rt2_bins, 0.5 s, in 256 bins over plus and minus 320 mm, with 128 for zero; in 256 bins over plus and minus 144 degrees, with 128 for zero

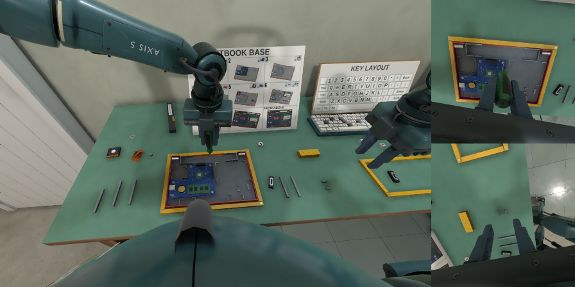R 325 -393 975, 0 0 -100, -100 0 0, 34. L 431 -17 954, 1 0 -100, -15 -99 0, 22. Base. Head -5 48. Camera 108 -6 1298, 67 -6 -74, -9 -100 0

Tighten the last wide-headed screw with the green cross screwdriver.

0 128 128 128 128 128 128 176 129 129 128 128 128 71 255 128 128 128 128 128
